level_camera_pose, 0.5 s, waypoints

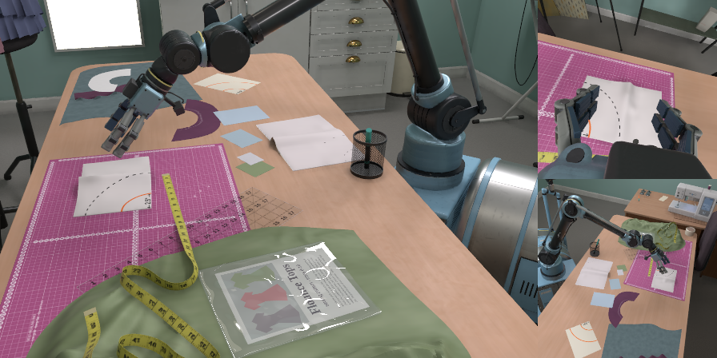R -356 494 1040, -64 75 -15, -22 1 98, 101. Camera 614, 0 50 87, 100 0 0
R411624510436575485478501598101

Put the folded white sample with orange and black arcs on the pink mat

R431610514436575485478501598115
